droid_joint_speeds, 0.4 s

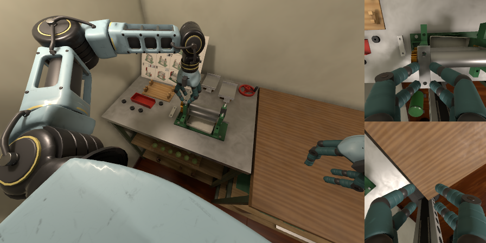R joints 89 73 -74 127 -81 102 -5, 371 -265 214, 0 0 -100, -51 -86 0, 32, tips 19 -24 131, 19 24 131, -19 24 131, -19 -25 131. L joints 108 49 -104 106 -78 88 -31, 459 194 183, -1 1 -100, 8 -100 -1, 15, tips 19 14 131, 19 -17 131, -19 -16 131, -19 16 131. Torso joints 710. Base. Head 29 56. Camera 116 33 558, 49 27 -83, 48 -88 0

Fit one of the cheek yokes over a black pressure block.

[0.00, 0.00, 0.00, 0.00, 0.00, 0.00, 0.00, 0.71, 0.000, 0.000, 0.000, 0.000, 0.000, 0.000, 0.000, 0.000, 0.000, 0.000, 0.000, 0.000, -0.03, 0.01, -0.01, 0.01, -0.03, -0.03, 0.01, 1.00, 0.000, 0.000, 0.000, 0.000, 0.000, 0.000, 0.000, 0.000, 0.000, 0.000, 0.000, 0.000, 0.000, 0.000, 0.000, 0.000, 0.00, 0.00]
